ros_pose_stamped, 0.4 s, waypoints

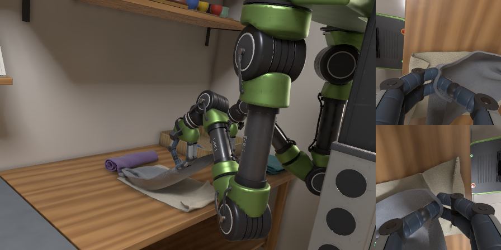R 378 -99 151, 9 0 -100, -99 8 -9, 0, tips 0 -5 141, 12 6 144, -12 6 145. L 387 106 151, 9 0 -100, 99 8 9, 0, tips 0 5 141, 12 -8 144, -12 -7 144. Base. Camera -284 892 533, 62 -75 -23, -74 -66 13
right_pose: {position: {x: 0.3779, y: -0.0993, z: 0.1510}, orientation: {x: -0.678, y: 0.734, z: -0.030, w: 0.035}}
right_gripper: {position: 0.0000}
right_thumb: {thumb_x: 0.0000, thumb_y: -0.0050, thumb_z: 0.1415}
right_index: {index_x: 0.0115, index_y: 0.0059, index_z: 0.1444}
right_middle: {middle_x: -0.0115, middle_y: 0.0056, middle_z: 0.1446}
left_pose: {position: {x: 0.3872, y: 0.1062, z: 0.1514}, orientation: {x: 0.678, y: 0.734, z: 0.032, w: 0.033}}
left_gripper: {position: 0.0000}
left_thumb: {thumb_x: 0.0000, thumb_y: 0.0052, thumb_z: 0.1414}
left_index: {index_x: 0.0115, index_y: -0.0077, index_z: 0.1442}
left_middle: {middle_x: -0.0115, middle_y: -0.0074, middle_z: 0.1442}
base: {forward: 0.0000, left: 0.0000, turn_left: 0.000}

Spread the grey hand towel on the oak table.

right_pose: {position: {x: 0.3610, y: -0.0984, z: 0.1250}, orientation: {x: -0.678, y: 0.733, z: -0.032, w: 0.038}}
right_thumb: {thumb_x: 0.0000, thumb_y: 0.0115, thumb_z: 0.1325}
right_index: {index_x: 0.0115, index_y: -0.0084, index_z: 0.1374}
right_middle: {middle_x: -0.0115, middle_y: -0.0091, middle_z: 0.1374}
left_pose: {position: {x: 0.3731, y: 0.1070, z: 0.1234}, orientation: {x: 0.678, y: 0.734, z: 0.034, w: 0.037}}
left_thumb: {thumb_x: 0.0000, thumb_y: -0.0106, thumb_z: 0.1321}
left_index: {index_x: 0.0115, index_y: 0.0071, index_z: 0.1371}
left_middle: {middle_x: -0.0115, middle_y: 0.0059, middle_z: 0.1381}
base: {forward: -0.0001, left: 0.0006, turn_left: 0.000}
